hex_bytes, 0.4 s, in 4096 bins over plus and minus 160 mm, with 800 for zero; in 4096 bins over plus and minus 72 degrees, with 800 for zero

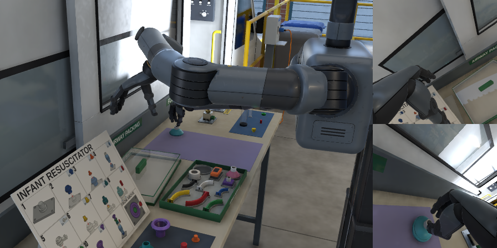R -24 708 1837, -6 99 11, -53 -13 84, 23, tips 17 27 124, 25 67 125, 6 67 124, -13 40 66. L -143 443 1235, 0 100 0, 97 0 -23, 96, tips 17 13 122, 29 -106 123, 6 -107 125, -18 -107 121. Camera 1624, 1 37 93, 100 -3 0

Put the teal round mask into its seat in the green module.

8057D28E680880A810DA97FE83E8007FF7C18088007CE800800800800800800800800800800000800800800800800800800800800800800800
